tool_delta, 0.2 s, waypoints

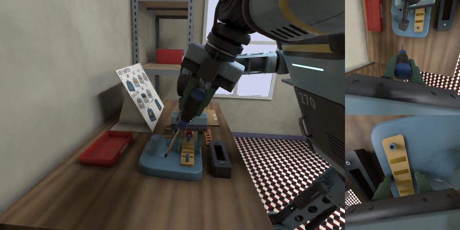R 59 318 615, 1 100 0, -100 1 10, 56. L 46 123 443, -36 91 22, 87 41 -28, 29. Base. Camera 364, 1 31 95, 100 -2 0

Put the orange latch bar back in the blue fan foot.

R500500493 L500500500500500500471 B500500500
